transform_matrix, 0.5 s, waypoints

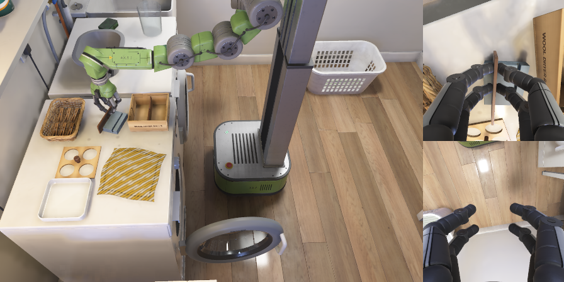R 10 -482 795, -1 -3 -100, 99 -17 0, 50, tips 18 -33 146, 18 33 147, -18 33 147, -18 -33 146. L 671 257 901, 0 0 -100, -95 30 0, 0, tips 18 10 146, 18 -5 146, -18 -6 146, -18 9 146. Base. Camera 281 1216 1914, -2 -61 -79, -100 3 0
right matrix: 0.171 0.985 -0.005 0.010 0.985 -0.171 -0.032 -0.482 -0.032 0.000 -0.999 0.795; gripper: 0.050; thumb: 0.018 -0.033 0.146; index: 0.018 0.033 0.147; middle: -0.018 0.033 0.147; ring: -0.018 -0.033 0.146
left matrix: -0.299 -0.954 0.004 0.671 -0.954 0.299 0.001 0.257 -0.002 -0.004 -1.000 0.901; gripper: 0.000; thumb: 0.018 0.010 0.146; index: 0.018 -0.005 0.146; middle: -0.018 -0.006 0.146; ring: -0.018 0.009 0.146
base: 0.000 0.000 0.000

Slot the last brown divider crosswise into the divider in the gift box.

right matrix: 0.171 0.985 -0.005 0.010 0.985 -0.171 -0.033 -0.482 -0.033 0.000 -0.999 0.795; gripper: 0.051; thumb: 0.018 -0.034 0.146; ring: -0.018 -0.034 0.147
left matrix: -0.300 -0.954 0.004 0.671 -0.954 0.300 0.001 0.257 -0.002 -0.004 -1.000 0.917; thumb: 0.018 -0.014 0.132; index: 0.018 0.029 0.122; middle: -0.018 0.027 0.123; ring: -0.018 -0.024 0.125
